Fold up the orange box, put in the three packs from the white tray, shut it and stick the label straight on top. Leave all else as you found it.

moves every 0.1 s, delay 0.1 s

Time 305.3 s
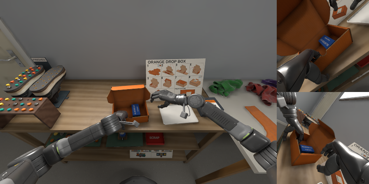C542 R525625358457587525425450544040t515520624i521574625m504575625r488575622l472577609e611598276 L478648338503600505493505400047t515484624i521423625m505421625r488422622l472420609e403614277 E500542

hold
hold
hold
Li500499500m500503502
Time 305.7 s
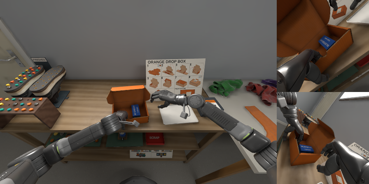C542 R525625358457587525425450544040t515520624i521574625m504575625r488575622l472577609e611598276 L478648338503600504492505400044t515483624i521424625m504425625r488422622l472420609e403613277 E500542

Li500498500m500501502
L498515495495500500500m500500503
Rt500498500i500502500m500502500r500502500l500502500 L498514495t501502500i500497501m500498503r500499500
R500497503499499502500t500492500i500508500m500507500r500508500l500508500 L498502495495499500500t501508500i501490500m499491503r500494500l500494500
R502494506499497504500t500487500i500513500m500512500r500513500l501510500 L498486495495497500500t500513500i501484500m499485503r500490500l501492500
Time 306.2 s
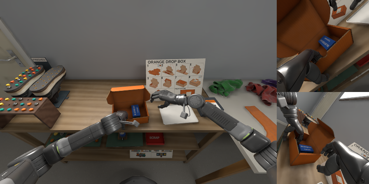C542 R525625358457587525425450544042t515518624i521576625m504576625r488576622l472578609e611598276 L478648338503600504492504400044t515484624i521424625m504426625r488422622l472420609e403613277 E500542

R504492508499496506500m500510500l501507500 L498466498497496500500t500509500i500488500m499484502
R504492507499495507500 L498448501499495499500t500504500i500497500m500491499e504486520
R504491506499495507500l500502500 L491446497500499498500i500502500m500499498l500498500
R504489507499495508500l499502500 L481453494502505496500i500503500m501502498l499498500
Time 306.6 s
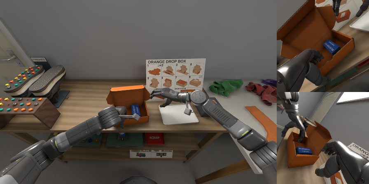C542 R526622360448583521427445541065t515507624i521587625m504587625r488588622l473587609e610599276 L477634336504600501497501400069t515494624i521410625m504410627r488412622l473412609e405611280 E500542

R504489507498495508500l499502500 L467469490504513493500m500502499
R502489507498494508500 L456483488506519490500m500501500
R499489507499494508500 L450493486507522490500
R497488507499495508500 L449494486508523489500
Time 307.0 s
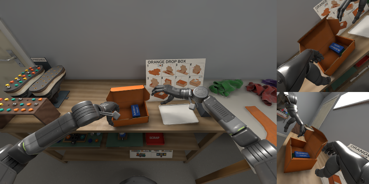C542 R528618363438577515431438537066t515506624i521588625m504587625r488588622l472589609e605602279 L464624333514599505479508403067t515494624i521413625m504412625r488412622l472410609e389603273 E500542

R496489507499495509500 L456492490509522488500
R496490506498495508500 L465489496509520487500
R496491506498495508500 L477487504510517486500
R496492507499495507500 L488484511510513485500
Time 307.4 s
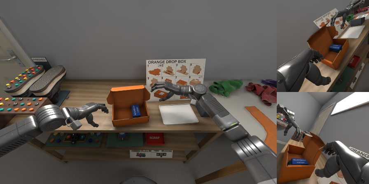C542 R526613366429570509436431533066t515506624i521588625m504587625r488588622l472588609e600603283 L449620330531594510455524414067t515494624i521413625m504412625r488412622l472410609e368582252 E500542

R496493506499495507500 L494484515510511484500
R495492505499496506500 L497485515510510485500e502511496
R496492505499496506500 L497485515510509486500e509530496
R496492505499496507500 L498484514511510485500e516546497
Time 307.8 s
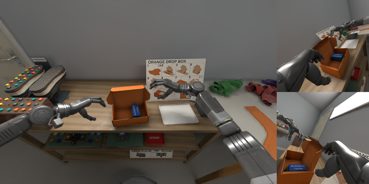C542 R524610368423563503440426530066t515506624i521588625m504587625r488588622l472588609e595603287 L447614336551584517450545426067t515494624i521413625m504412625r488412622l472410609e365576248 E500542

R495491506499495508500 L497482516512512483500
R494490506498495508500 L497481518513513481500
R493490506498495507500 L497480520513514480500
R493492505499495507500 L497481523513513481500
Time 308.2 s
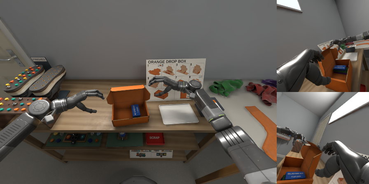C542 R521606370416555497447420528066t515506624i521588625m504587625r488588622l472588609e589603292 L446606343572567519453567443067t515494624i521413625m504412625r488412622l472410609e374595248 E500542

R493493505499495507500 L499484528512513482500
R491495503499496506500 L505491533510510487500
R489498500 L512501536506505493500
R488501497500499502500e496501501 L518508530e523502532
